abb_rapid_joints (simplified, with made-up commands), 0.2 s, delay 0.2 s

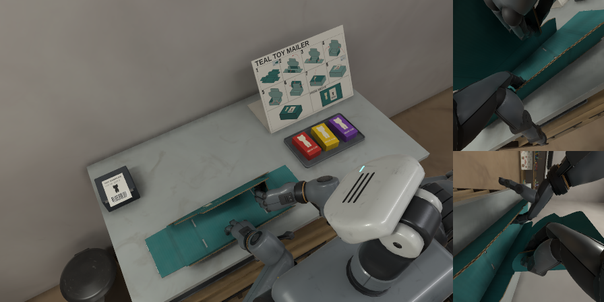R joints 0 64 -51 133 -14 -23 -9, 443 -94 112, 80 1 -59, 2 100 4, 0, tips 18 35 123, 24 51 121, 6 49 124, -13 51 121. L joints 3 25 -65 119 -23 -84 66, 376 20 17, 1 6 -100, -100 2 -1, 96, tips 17 13 121, 29 -107 123, 6 -108 124, -18 -107 121. Torso joints 673. Base. Camera -2 252 1074, 54 -28 -79, -54 -84 -7
T_ROB_R: MoveAbsJ [0.0,63.9,-51.5,132.8,-13.7,-22.7,-8.9], v10, fine, tool0;
T_ROB_R: g_MoveTo 0.0;
T_ROB_R: Set_thumb [18.3,35.3,122.6];
T_ROB_R: Set_index [23.9,50.6,120.9];
T_ROB_R: Set_middle [5.6,49.0,123.6];
T_ROB_R: Set_ring [-12.9,50.8,121.3];
T_ROB_L: MoveAbsJ [2.6,25.5,-64.6,119.0,-22.5,-84.4,66.4], v10, fine, tool0;
T_ROB_L: g_MoveTo 96.0;
T_ROB_L: Set_thumb [17.1,13.2,121.5];
T_ROB_L: Set_index [29.1,-106.6,123.2];
T_ROB_L: Set_middle [5.6,-107.7,123.7];
T_ROB_L: Set_ring [-18.0,-107.2,121.4];
Set_torso [673.4];
Set_base [0.0,0.0,0.0];

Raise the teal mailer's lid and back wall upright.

T_ROB_R: MoveAbsJ [-21.6,44.0,-41.1,121.4,-38.5,-8.4,-14.2], v500, fine, tool0;
T_ROB_R: Set_thumb [23.7,60.4,111.1];
T_ROB_R: Set_index [23.9,49.7,120.3];
T_ROB_R: Set_middle [5.6,34.0,115.2];
T_ROB_R: Set_ring [-13.0,48.4,120.4];
T_ROB_L: MoveAbsJ [2.8,24.9,-63.8,118.0,-20.0,-85.1,65.7], v30, fine, tool0;
T_ROB_L: Set_thumb [17.4,12.2,122.0];
T_ROB_L: Set_index [28.9,-107.4,123.0];
T_ROB_L: Set_middle [5.6,-100.5,126.7];
T_ROB_L: Set_ring [-18.4,-107.2,121.4];
